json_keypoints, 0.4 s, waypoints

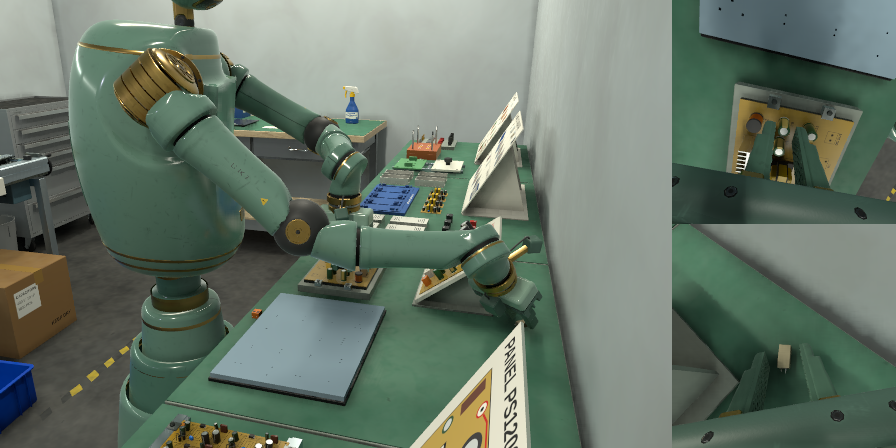R 680 -266 822, 54 35 -77, 54 -84 0, 34. L 366 -93 860, -1 0 -100, -94 34 0, 20. Base. Camera 297 -1138 1306, 5 95 -32, 100 -5 0
{"right": {"points": [615.7, -308.6, 914.3, 665.5, -243.7, 822.5, 694.8, -289.0, 822.2]}, "left": {"points": [366.7, -92.5, 979.6, 347.4, -85.8, 859.7, 384.7, -99.5, 859.5]}, "base": [0.0, 0.0, 0.000]}

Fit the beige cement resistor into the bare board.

{"right": {"points": [618.2, -305.8, 908.2, 668.7, -241.5, 816.3, 697.6, -287.0, 816.2]}, "left": {"points": [366.0, -92.3, 984.1, 347.8, -86.1, 864.0, 385.2, -99.4, 864.2]}, "base": [-0.1, 0.0, 0.001]}
